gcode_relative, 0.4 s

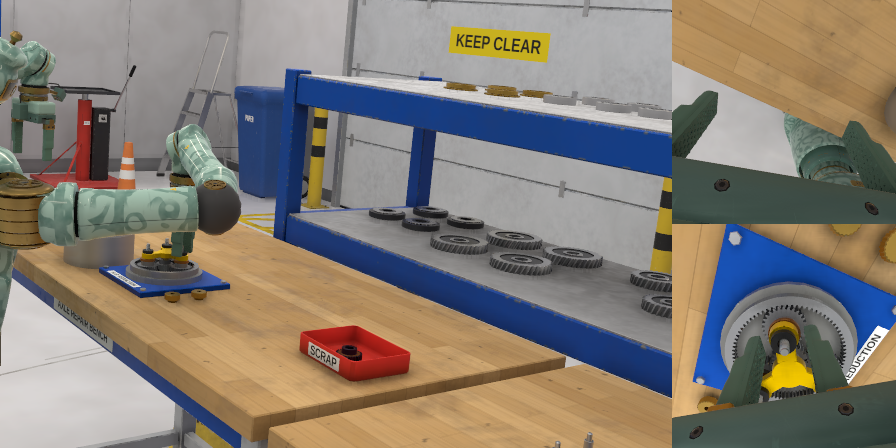R 521 -186 76, -1 1 -100, -93 -36 0, 35. L 510 337 198, 0 1 -100, 0 -100 -1, 110. Base. Camera -782 -1636 537, 76 62 -19, 64 -76 9

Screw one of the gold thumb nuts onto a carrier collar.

T1 G91 G1 X-4.3 Y-10.7 Z32.4 A0.1 B-0.2 C31.5 S35.5
